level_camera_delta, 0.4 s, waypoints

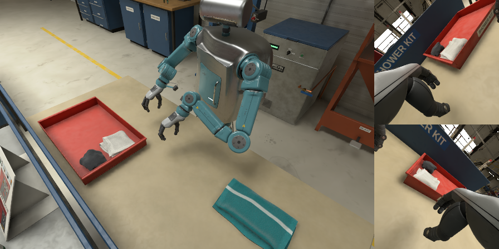R -188 749 969, -4 100 -2, -88 -4 -47, 50, tips 15 15 124, 21 79 126, 4 79 125. L -83 749 753, -4 100 -2, 88 4 47, 50, tips 15 -14 124, 21 -79 125, 4 -79 125. Base. Camera 1675, 0 67 74, 100 -1 0

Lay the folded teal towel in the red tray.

R500500500500500500501t500500500i500500500m500500500 L500500500500500500501t500500500i500501500m500501500 B468621558
